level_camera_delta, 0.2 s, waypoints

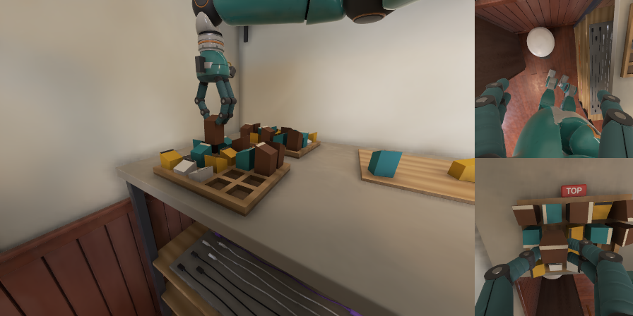R -61 43 431, 0 100 -1, 82 0 -58, 33, tips 0 -25 145, 12 25 147, -12 25 147. L -236 -88 15, -1 100 1, 71 0 70, 126, tips 0 75 145, 12 -74 147, -12 -74 147. Base. Head -26 20. Camera 978, 0 34 94, 100 0 0

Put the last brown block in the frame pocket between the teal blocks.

R501533499500502500485t500510497i500492498m500492498 L501500500 B500500500
